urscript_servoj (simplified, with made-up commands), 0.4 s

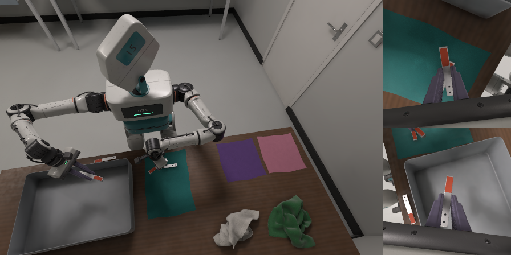R joints 133 78 -112 115 117 -82 -26, 407 -283 970, 19 38 -91, 90 -44 1, 18. L joints 99 21 -89 107 99 -92 25, 380 34 870, 0 0 -100, -88 -48 0, 18. Torso joints 247. Base. Camera 748 82 1888, -49 16 -86, 20 98 6
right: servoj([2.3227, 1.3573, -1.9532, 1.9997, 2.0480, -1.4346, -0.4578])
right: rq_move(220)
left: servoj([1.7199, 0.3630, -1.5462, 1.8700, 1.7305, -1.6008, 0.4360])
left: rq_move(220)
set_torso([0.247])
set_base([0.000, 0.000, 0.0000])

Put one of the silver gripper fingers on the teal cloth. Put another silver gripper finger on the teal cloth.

right: servoj([2.3211, 1.3588, -1.9542, 2.0024, 2.0457, -1.4324, -0.4574])
right: rq_move(236)
left: servoj([1.6981, 0.4289, -1.5551, 1.8814, 1.6982, -1.6052, 0.1073])
left: rq_move(237)
set_torso([0.248])
set_base([0.000, 0.000, -0.0003])
